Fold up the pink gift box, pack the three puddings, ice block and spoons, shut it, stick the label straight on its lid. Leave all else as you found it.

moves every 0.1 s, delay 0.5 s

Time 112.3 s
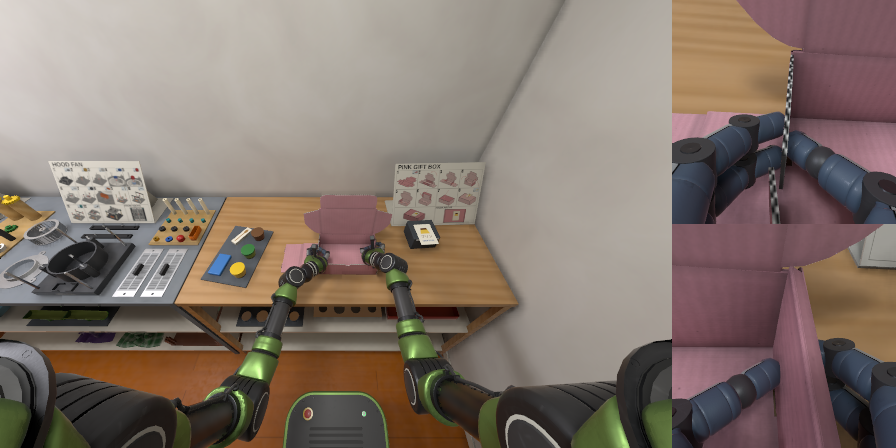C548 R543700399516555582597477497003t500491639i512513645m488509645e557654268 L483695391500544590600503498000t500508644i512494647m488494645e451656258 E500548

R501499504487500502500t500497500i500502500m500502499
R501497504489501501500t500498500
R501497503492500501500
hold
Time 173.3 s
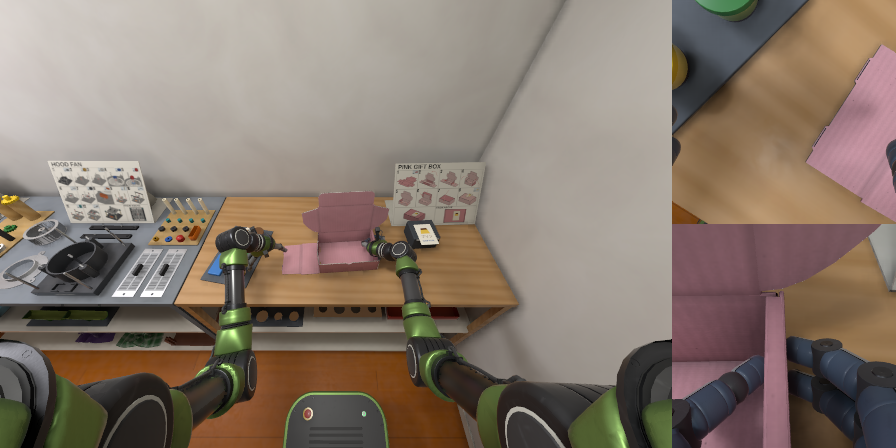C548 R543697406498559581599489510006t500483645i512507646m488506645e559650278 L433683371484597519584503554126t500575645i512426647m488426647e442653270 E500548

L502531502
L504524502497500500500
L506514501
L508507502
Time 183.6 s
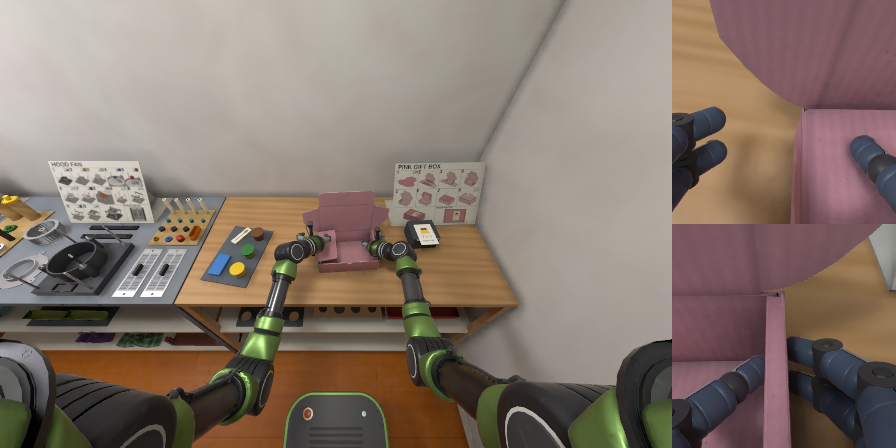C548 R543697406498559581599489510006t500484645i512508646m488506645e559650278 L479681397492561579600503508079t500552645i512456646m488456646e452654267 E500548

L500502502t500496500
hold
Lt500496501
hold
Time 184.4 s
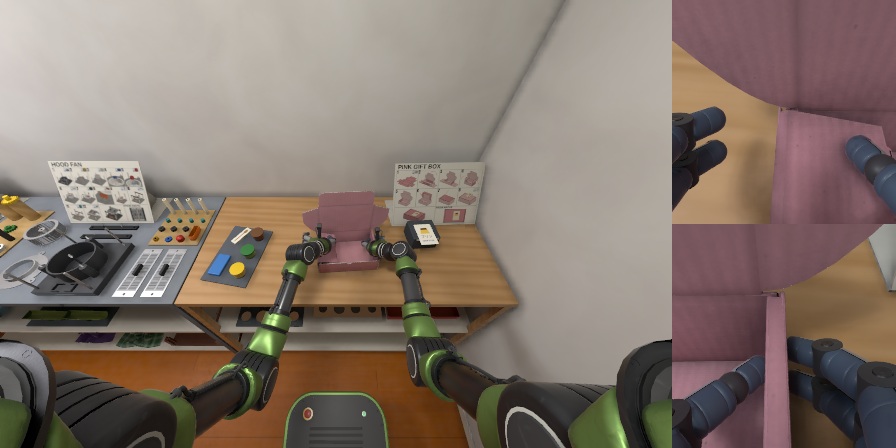C548 R543697406498558581599489510006t500484645i512508646m488506645e559650278 L483685399486558580599514508075t500548645i512456646m488456646e454653270 E500548

L504508504499500504500t500495500i500505500m500505500
L505512504499500505500t500495500i500505500m500505500
L505514503498499506500t500495500i500505500m500505500
L505516502497499505500t500495500i500505500m500505500
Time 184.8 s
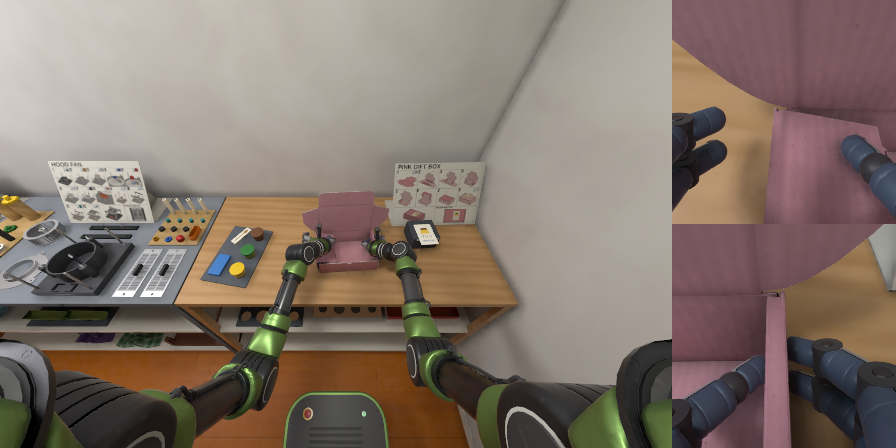C548 R543697406498558581599489510006t500484645i512508646m488506645e559650278 L482685399486558580599514508072t500545645i512456646m488456646e454653270 E500548

L504518502496499505500t500495500i500505500m500505500
L503519502494499504500t500495500i500505500m500505500
L503518502493499503500t500495500i500505500m500505500
L503518502492498502500t500501500i500505500m500505500
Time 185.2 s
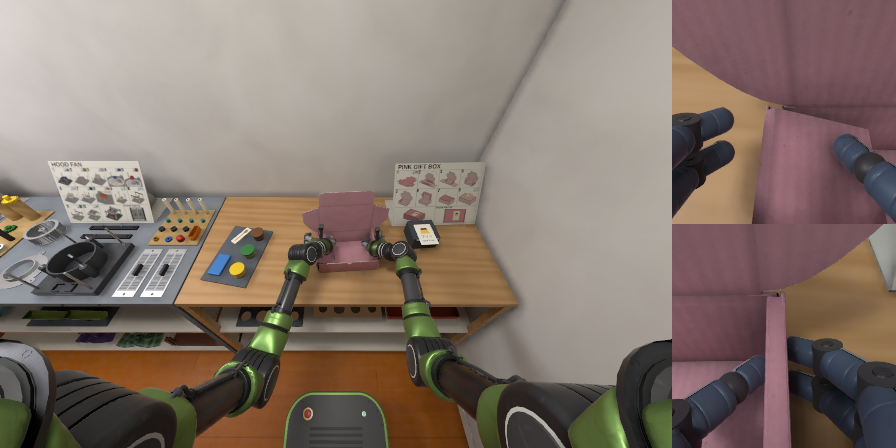C548 R543697406498558581599489510006t500484645i512508646m488506645e559650278 L483687400484558580598517508061t500540645i512461646m488462646e455653271 E500548

L503518502491498501500t500502500i500505500m500505500
L502517502491498500500i500505500m500505500
L502514502492498500500i500505500m500505500
L501511502i500505500m500505500
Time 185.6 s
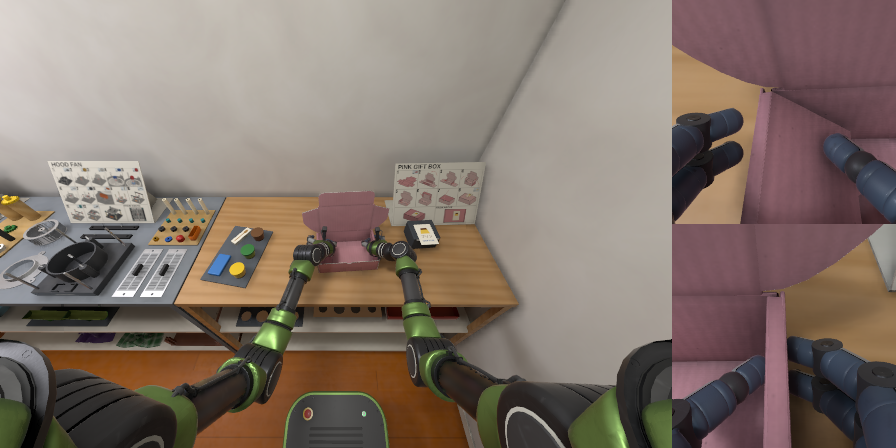C548 R543697406498558581599489510006t500484645i512508646m488506645e559650278 L484692400480560577597523508049t500533645i512467646m488467646e456652273 E500548

L500506502i500505500m500505500
L499502501499500498500i500500501m500505500
L498501501500500496500t500494499i500505499m500503499
L497500501500500495500t500484496i500511496m500508497
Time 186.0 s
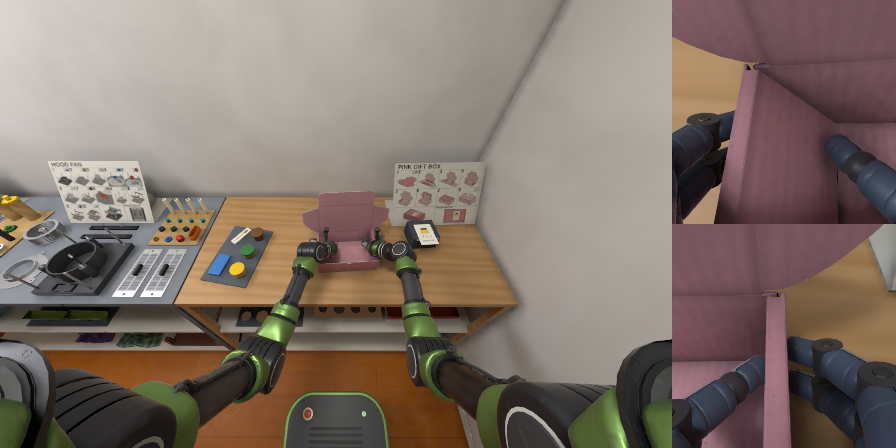C548 R543697406498558581599489510006t500484645i512508646m488506645e559650278 L485698400478567570597524508044t500535645i512473646m488473646e457650277 E500548

L496500501500500494500t500476493i500517494m500514495
L496500501500500493500i500516494m500514495
L496500501501500492500t500488497i500517495m500515496
L496500501501500492500t500487496i500517494m500515495
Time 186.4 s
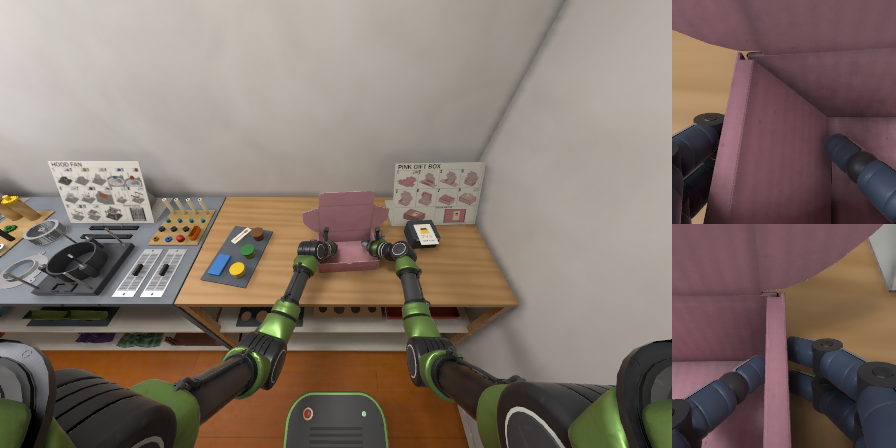C548 R543697406498558581599489510006t500484645i512508646m488506645e559650278 L485699400478570568597524508041t500535645i512475647m488479646e458649279 E500548

L496500501501500492500t500487497i500514496m500512496
L497500502501500492500t500490498i500509497m500508497
L498500501502500491500t500490498i500508498m500508498
L499499501503500491500t500490498i500508498m500508498
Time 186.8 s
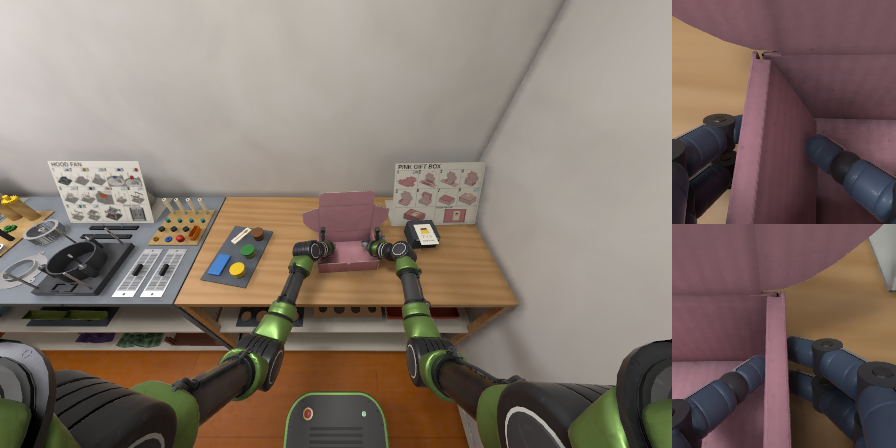C548 R543697406498558581599489510006t500484645i512508646m488506645e559650278 L484699400483571568598516508021t500522642i512482645m488485644e457650278 E500548

L499499501504500491500t500487496i500510497m500511496
L499498501504500493500t500485494i500511496m500512495
L500498501504500495500t500483493i500512495m500514494
L500499501i500510496
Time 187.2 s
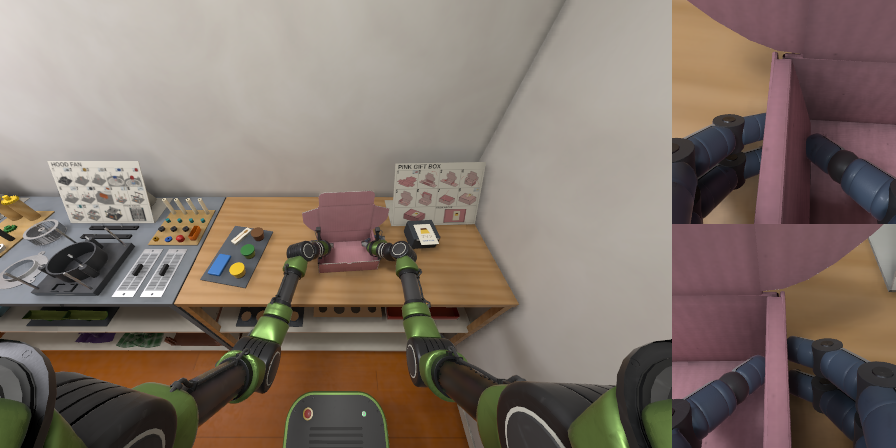C548 R543697406498558581599489510006t500484645i512508646m488506645e559650278 L483699400490571569599507508016t500521643i512487644m488489644e455650277 E500548

Lt500484494i500511496m500515494
Li500512496m500516494
Li500512496m500516494
Lt500488496i500512495m500517493
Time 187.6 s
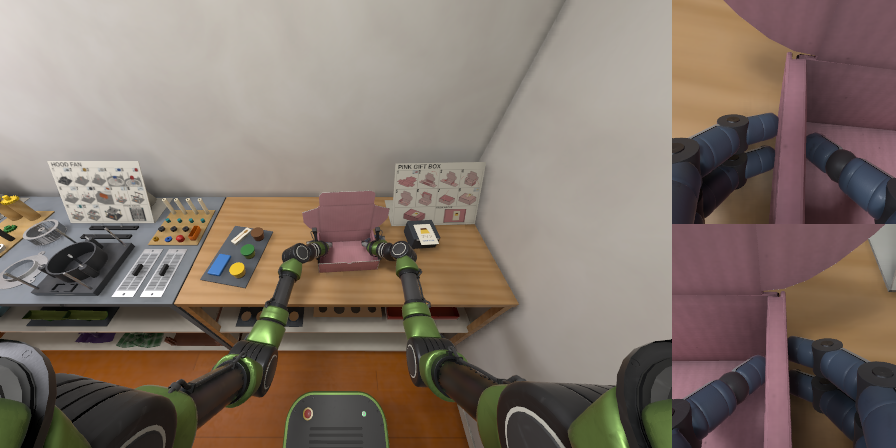C548 R543697406498559581599489510006t500484645i512508646m488506645e559650278 L482698400496569572600497508012t500519643i512490644m488490644e453651275 E500548

hold
L502501501501500501500t500491497i500508496m500511495
L503503501503500505500t500495499i500506498m500509497
L503506501505500508500t500497500i500504499m500507498
L503509500508500509500t500499500i500503499m500506498
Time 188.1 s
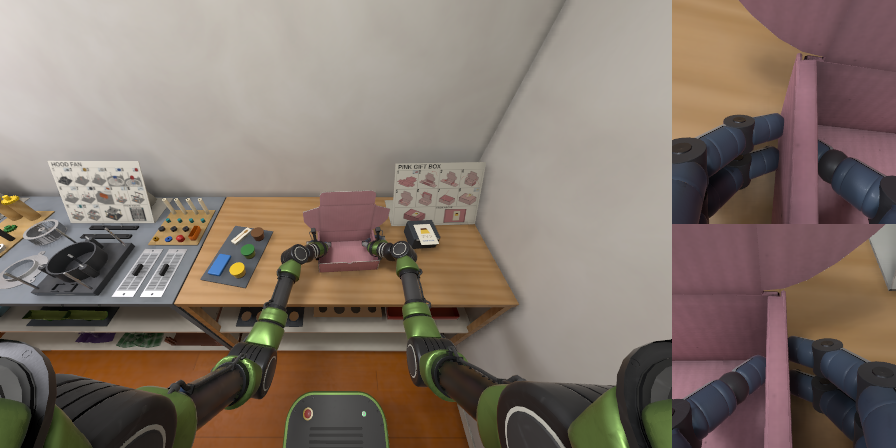C548 R544698406498559581599490510006t500484645i512508646m488506645e560650278 L482698400497568573600495508004t500514642i512493645m488492644e453652274 E500548

L503510500509500508500t500499500
L503513500510500507500t500499500i500503499
L503516499510500506500t500496499i500504498m500504499
Lt500497499i500504499m500503500
Li500503499
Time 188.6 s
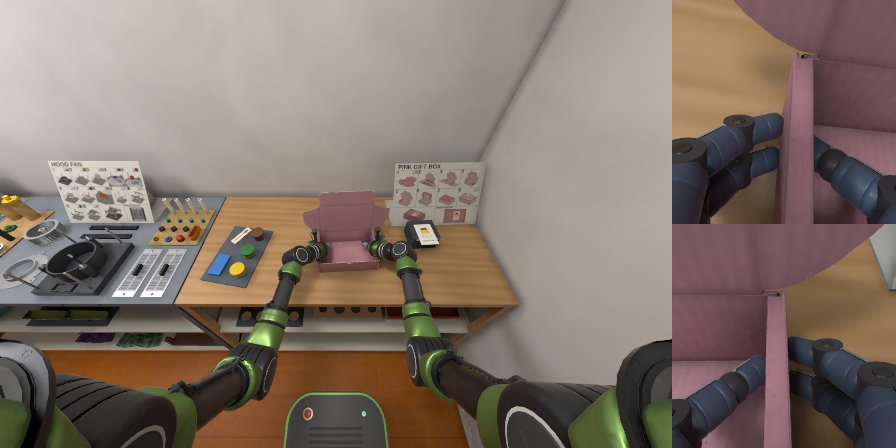C548 R544697406498559581599489510006t500484645i512508646m488506645e560650278 L482699400494566575600499508005t500514643i512492645m488492645e453652273 E500548

hold
Li500503499
hold
R496518496t500506498i500495498m500497499 Lt500496499m500503499
